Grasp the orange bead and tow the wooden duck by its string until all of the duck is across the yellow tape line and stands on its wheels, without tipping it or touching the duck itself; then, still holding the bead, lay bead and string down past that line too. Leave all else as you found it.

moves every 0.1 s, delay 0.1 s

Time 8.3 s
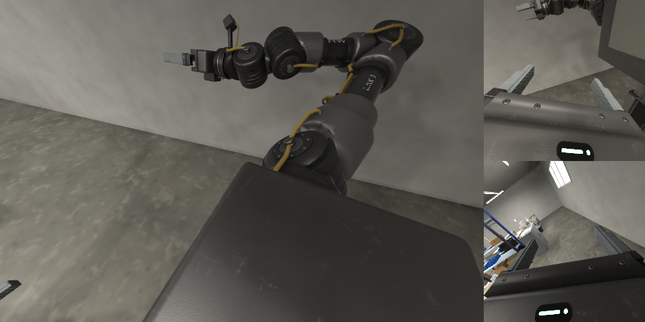C548 R457542385413507550549529582110e580533364 L431579250559507581574535443110e398613145 E436548

R496500500 B544501534
B549502538
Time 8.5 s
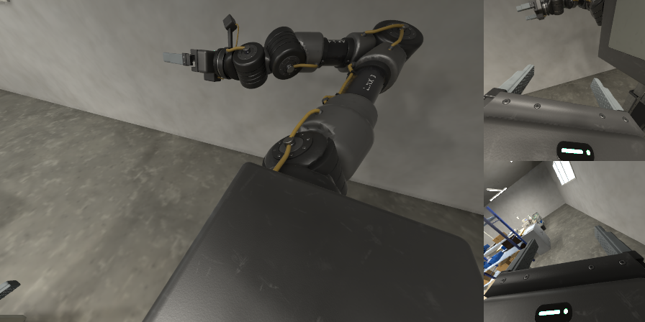C548 R457542385413507550549529582110e577533365 L431579249559507581574535443110e397613144 E436548

B555502544
R498501500 L499500499 B560503546
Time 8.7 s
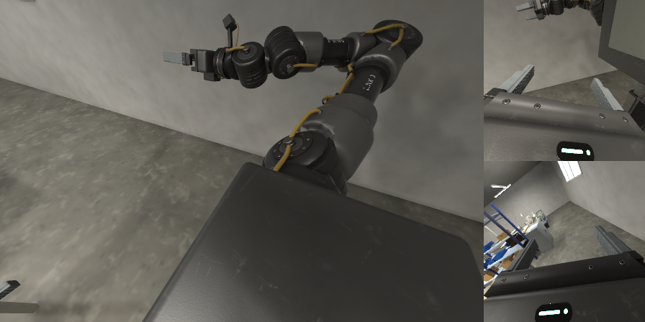C548 R457542385413507550549529582110e581533363 L431579249559507581574535443110e399613144 E436548

B564503549
B566503551
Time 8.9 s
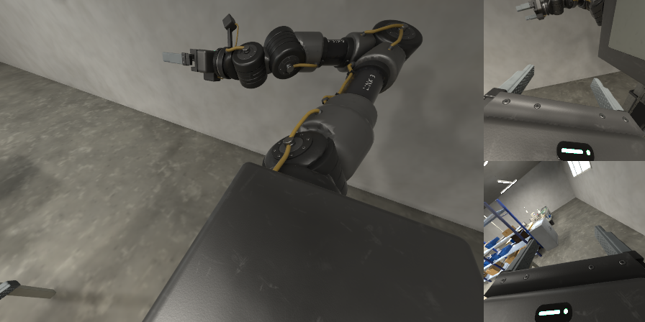C548 R457542385413507550549529582110e581533363 L431579249559507581574535443110e399613144 E436548

R498499499 B568503552
B570504555
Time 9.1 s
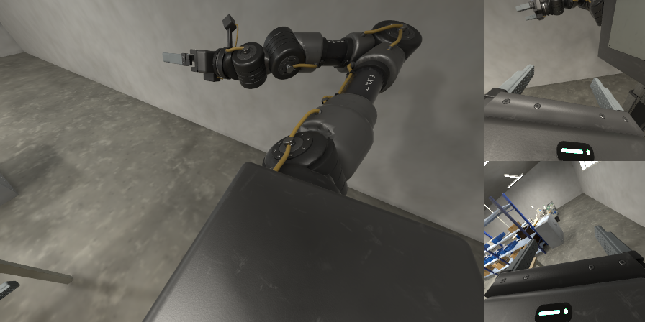C548 R457542385413507550549529582110e581533363 L431579249559507581574535443110e399613144 E436548

B571504555
L498501499 B569503552
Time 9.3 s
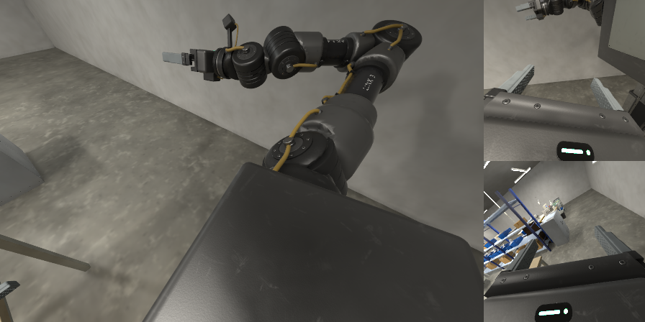C548 R457542385413507550549529582110e580533363 L431579249559507581574535443110e399613144 E436548

B566503550
B563503550
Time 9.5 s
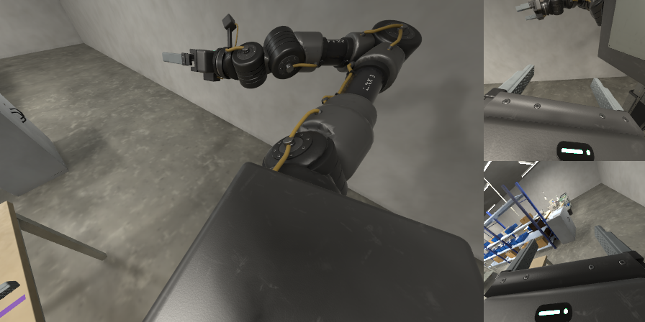C548 R457542385414507550549529582110e582533363 L431579249559507581574535443110e400613144 E436548

B560503547
B554502541
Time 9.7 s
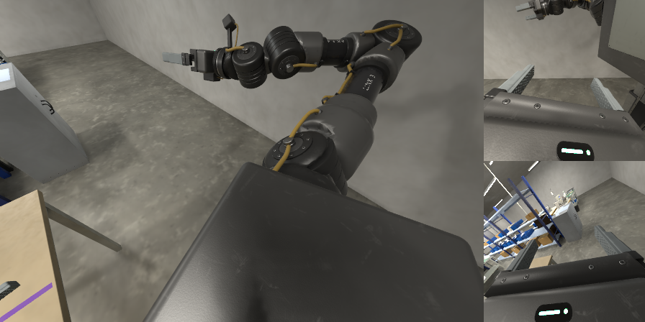C548 R457542385413507550549529582110e581533363 L431579249559507581574535443110e400613144 E436548

B548502536
B543502533
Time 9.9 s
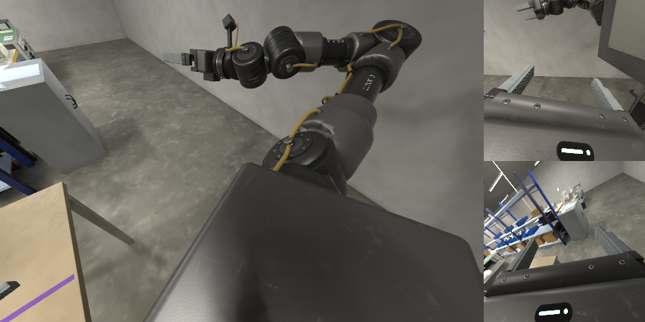C548 R457542385414507550550529582110e582533363 L431579249559507581574534443110e400613144 E436548

B535501527
R503499499 L502499499 B528501520
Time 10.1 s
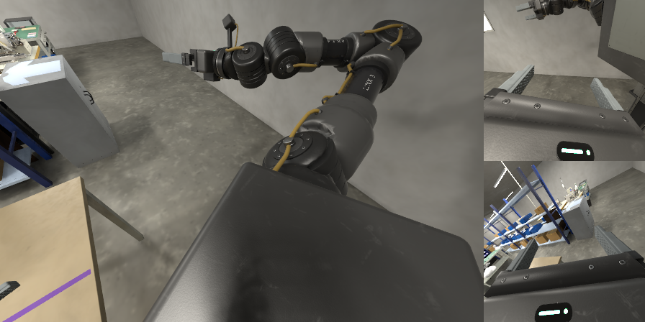C548 R457542385414507550550529582110e582533363 L431579249559507581574534443110e400613144 E436548

B519501515
R505499499 L503499500 B511501509
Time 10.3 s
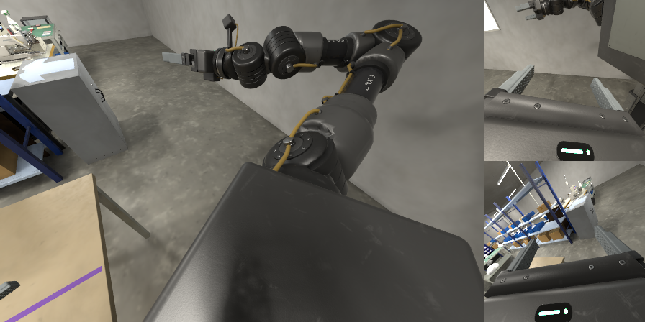C548 R457542385414507550550529582110e582533363 L431580249559507581574534443110e400613144 E436548

B504501504
B500501509
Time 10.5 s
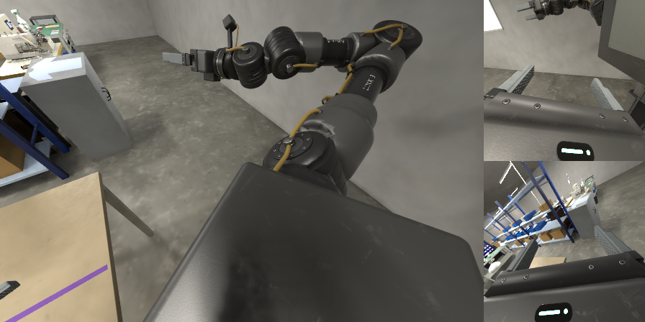C548 R457542385414507550550529582110e582533363 L431580249559507581574534443110e400613144 E436548

L502499499 B499501521
R498499499 B500501533
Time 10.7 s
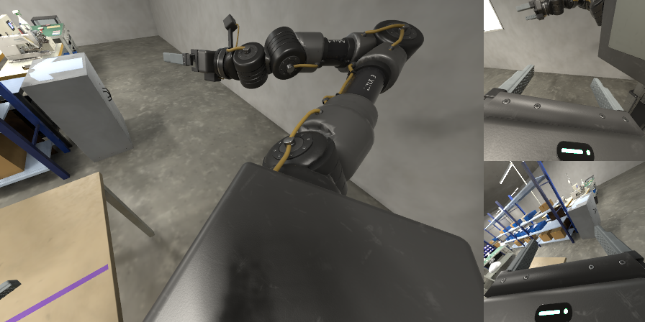C548 R457542385414507550549529582110e581533363 L431579249559507581574535443110e399613144 E436548

B500501543
L497501499 B500501551
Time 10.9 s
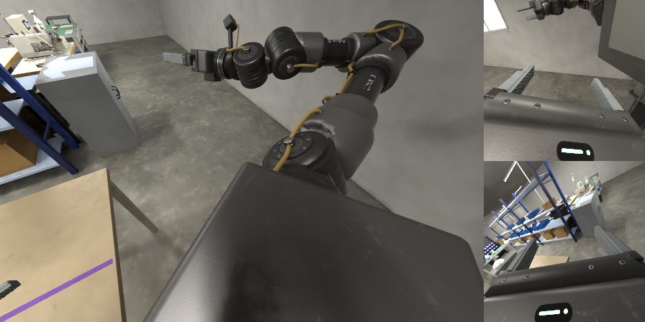C548 R457542385413507550549529582110e581533363 L431579249559507581574535443110e398613144 E436548

R499500499 B500501560
B500501567
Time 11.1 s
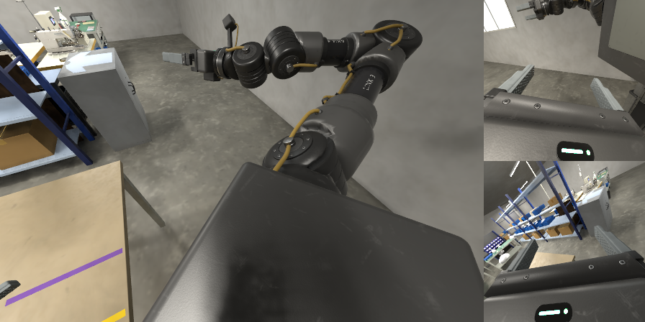C548 R457542385413507550549529582110e582533363 L431579249559507581574535443110e400613144 E436548

B499501571
R499500499 L500500499 B499501575
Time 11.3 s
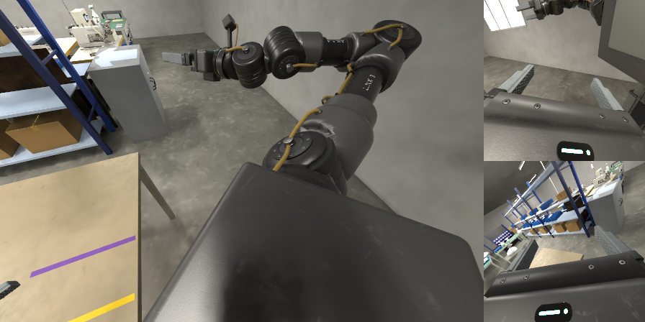C548 R457542385414507550549529582110e581533364 L431579249559507581574535443110e399613144 E436548

B500501578
B500501578
